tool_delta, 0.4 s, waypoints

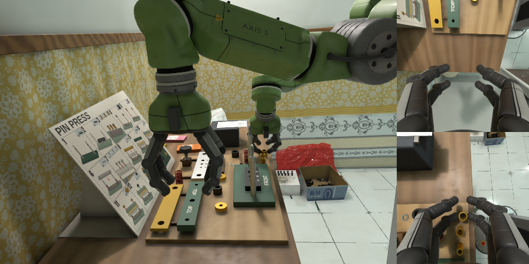R 189 375 949, 6 86 50, 99 0 -13, 14, tips 18 -15 147, 18 15 146, -18 16 147, -18 -16 147. L -37 225 439, 0 100 0, 99 0 -12, 50, tips 18 33 147, 18 -33 146, -18 -33 146, -18 33 146. Base. Camera 420, -3 31 95, 100 9 0

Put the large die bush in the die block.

R535500439500500500501t500500500i500500500m500497499r500503499 L500501499500500500501t500500500i500500500m500500500r500500500 B500500500
